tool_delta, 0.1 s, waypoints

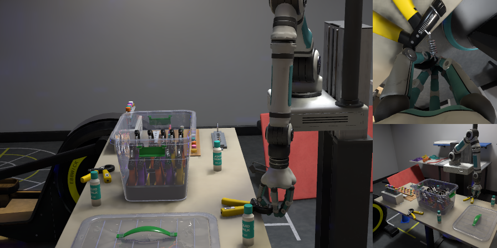R 263 714 1581, 0 100 0, 99 1 -11, 15, tips 0 -27 147, 8 -4 148, 6 8 149, -6 8 149, -4 -4 149. Base. Camera 718, -1 26 97, 100 3 0

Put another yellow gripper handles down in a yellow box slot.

R500494467500500500485t500505498i495503496m495493495r507492495l507505496 B500500500
